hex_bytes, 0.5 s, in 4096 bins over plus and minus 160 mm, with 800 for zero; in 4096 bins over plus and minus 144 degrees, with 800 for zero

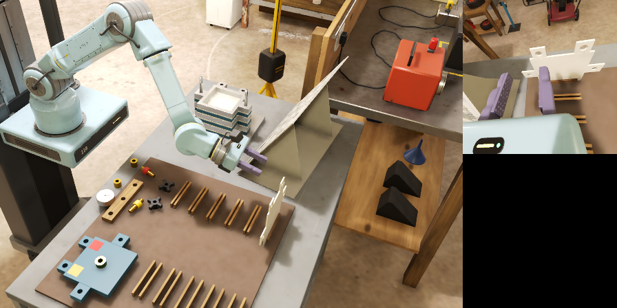R 98 788 826, 90 29 -33, -34 -2 -94, 42. Base. Camera 962, 3 66 75, 100 -4 0

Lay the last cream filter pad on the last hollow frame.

79E8838D77D682C8146C2800800800
